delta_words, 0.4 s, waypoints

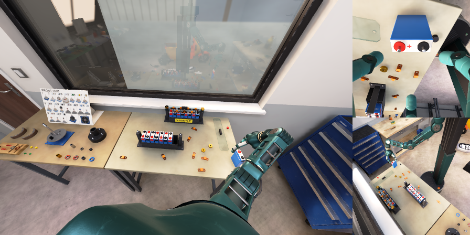R 385 645 342, -34 94 -4, -35 -17 -92, 93, tips 0 -55 152, 48 27 152, -47 27 152. Base. Head 34 46. Camera 1651, 0 72 70, 100 0 0

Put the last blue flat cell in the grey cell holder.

R left 1 down 41 tipaway 0 open 1t500500500i500500500m500500500 B500500500
